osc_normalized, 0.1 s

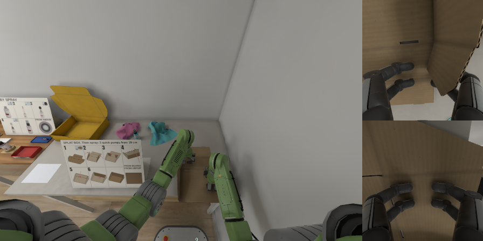R 382 -170 0, 1 0 -100, -100 4 -1, 33, tips 18 -25 131, 18 24 130, -18 24 130, -18 -24 131. L 511 -17 17, 0 0 -100, 12 99 0, 33, tips 18 25 132, 18 -24 131, -18 -24 131, -18 24 131. Base. Camera 111 2 778, 72 1 -70, 1 -100 0

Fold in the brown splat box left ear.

[0.000, 0.000, 0.000, 0.000, 0.000, 0.000, 0.35, 0.000, 0.000, 0.000, 0.000, 0.000, 0.000, 0.000, 0.000, 0.000, 0.000, 0.000, 0.000, -0.041, -0.052, 0.001, -0.006, 0.002, -0.187, 0.50, 0.000, 0.000, 0.000, 0.000, 0.000, 0.000, 0.000, 0.000, 0.000, 0.000, 0.000, 0.000, 0.000, 0.000, 0.000]
